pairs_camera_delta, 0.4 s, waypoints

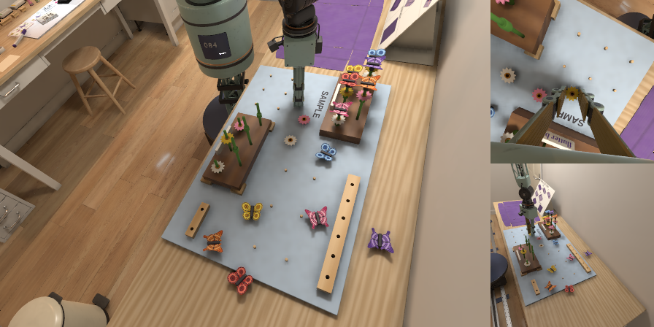R 179 -228 913, 15 53 83, 11 -85 52, 35. Base. Camera 1531, -15 -53 -83

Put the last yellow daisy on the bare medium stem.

position x=-92 y=-9 z=-130 rotation rx=+0.3 ry=+1.0 rz=+1.0 grip=-3 | base forward=+0 left=+0 turn_left=+0.0
